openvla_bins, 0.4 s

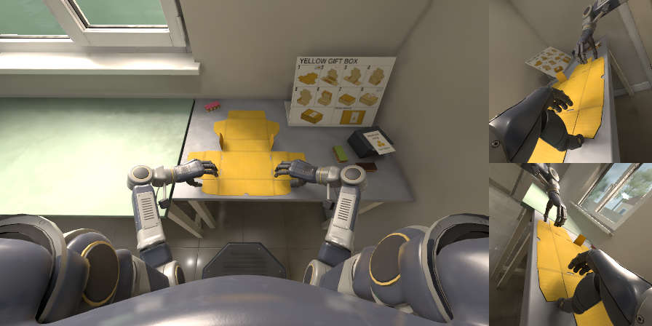R 162 67 684, -33 34 88, -82 -57 -9, 62, tips 15 8 124, 21 85 126, 4 86 125, -12 86 122, -27 84 111. L -148 65 684, 34 34 88, -82 56 10, 62, tips 15 -9 124, 21 -85 126, 4 -86 125, -12 -86 122, -27 -84 111. Base. Head 0 58. Camera 646, 0 -53 -85

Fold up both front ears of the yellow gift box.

120 128 128 128 128 128 135 129 129 128 128 128 128 128 128 128 128 128 128 128 128 129 136 128 128 128 128 128 164 128 128 128 128 128 128 128 128 128 128 128 128 128 128 128 128 128 128 128 128
